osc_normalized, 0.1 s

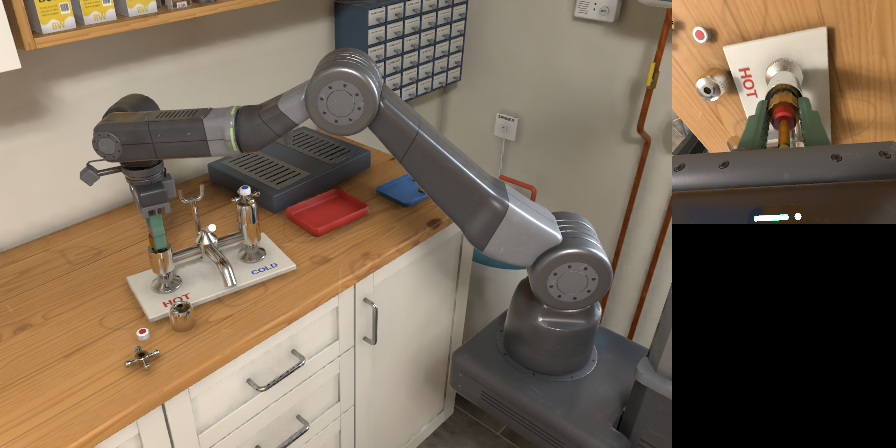R 639 398 123, 0 0 -100, 96 -27 0, 29. Camera -264 785 708, 63 -58 -52, -68 -73 -2

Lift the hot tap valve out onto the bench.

[-0.002, -0.002, 0.003, -0.003, 0.003, -0.023, 1.00]
